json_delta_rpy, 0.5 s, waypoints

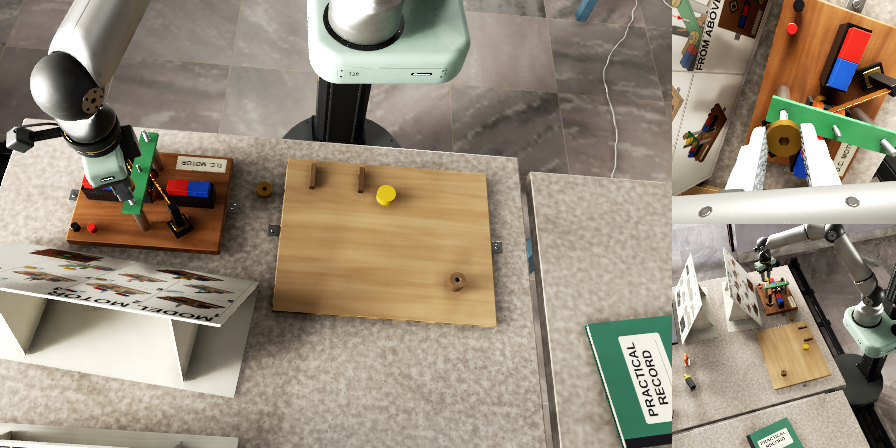R 469 -405 161, -1 0 -100, -96 -28 0, 27. Base. Camera 911 -157 923, -43 8 -90, 5 100 6

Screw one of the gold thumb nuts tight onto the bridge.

{"arm": {"position": {"x": 0.0, "y": 0.0, "z": -9.3}, "rotation": {"roll": -0.1, "pitch": -0.1, "yaw": 0.2}, "grip": 0.00}, "base": {"forward": 0.0, "left": 0.2, "turn_left": 0.0}}
